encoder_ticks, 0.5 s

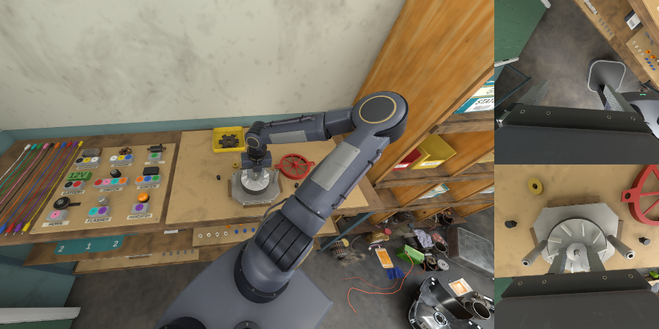R joints -92 -32 -104 123 -62 61 59, 321 -369 116, 0 0 -100, -60 -80 0, 39. L joints 21 -3 -6 94 -18 80 -25, 325 440 327, 0 0 -100, 0 -100 0, 110. Torso joints 582. Base. Head -43 52. Camera 26 -51 739, 45 -42 -79, -68 -73 0
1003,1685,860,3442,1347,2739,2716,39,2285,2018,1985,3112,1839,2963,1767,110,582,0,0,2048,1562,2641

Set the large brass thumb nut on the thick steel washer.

1023,1702,887,3439,1373,2747,2700,54,2285,2018,1984,3112,1839,2964,1766,110,582,0,0,2048,1562,2641
